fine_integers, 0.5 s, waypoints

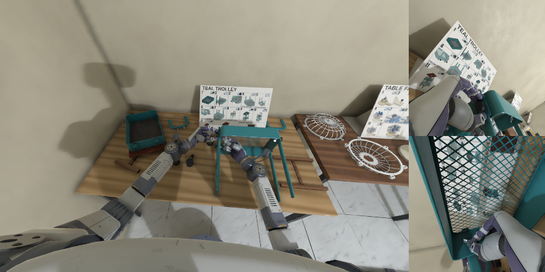R 578 -55 147, 29 84 45, 87 -5 -48, 0, tips 16 38 124, 17 52 126, 7 45 65, -10 43 58, -22 42 52. L 583 -11 161, 0 -100 0, -100 0 -7, 27, tips 14 -26 124, 24 -68 126, 7 -67 125, -10 -39 64, -22 -39 59. Base. Head 5 49. Camera 127 7 678, 65 5 -76, 8 -100 0
57772,-5507,14662,-11213,-3867,-11886,0,1637,3821,12431,1657,5187,12569,681,4497,6463,-1018,4254,5769,-2175,4172,5180,58345,-1148,16140,11714,-12619,12609,2668,1447,-2585,12419,2384,-6756,12558,655,-6749,12519,-1002,-3916,6438,-2171,-3934,5855,0,0,0,816,8588

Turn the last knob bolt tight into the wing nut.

57792,-5510,14656,-11212,-3863,-11884,0,1712,4480,12284,1793,4371,12290,682,4497,6473,-1033,4247,5703,-2137,4173,5176,58251,-1322,16159,13920,-8442,8459,2696,1468,-2585,12424,2381,-6755,12560,657,-6743,12522,-1002,-4016,6538,-2071,-3934,5955,-4,-19,0,829,8592
